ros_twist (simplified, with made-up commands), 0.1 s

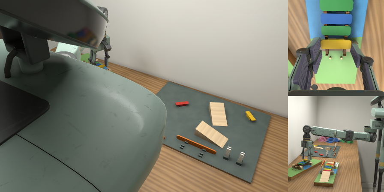R 793 414 90, 2 7 -100, 93 -37 0, 57. Base. Camera -31 -273 693, 71 38 -60, 49 -87 2

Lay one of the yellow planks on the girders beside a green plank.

twist: {linear: {x: 0.001, y: -0.001, z: -0.038}, angular: {x: 0.00, y: 0.00, z: 0.00}}
gripper: {position: 0.048}
cmd_vel: {linear: {x: 0.000, y: 0.000}, angular: {z: 0.00}}
